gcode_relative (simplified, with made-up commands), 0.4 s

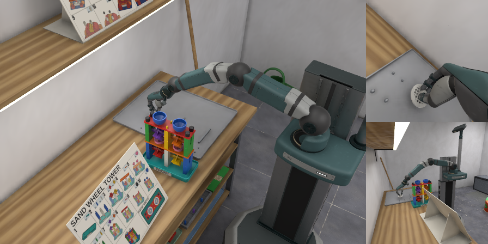R 102 -754 62, 0 0 -100, 3 -100 0, 7, tips 16 34 124, 21 55 125, 4 55 126. Base. Camera 1272 234 1332, -62 -43 -66, -59 81 3

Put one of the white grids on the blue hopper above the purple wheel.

G91 G1 X-0.1 Y-0.3 Z79.8 A0.5 B0.0 C0.1 S0.0
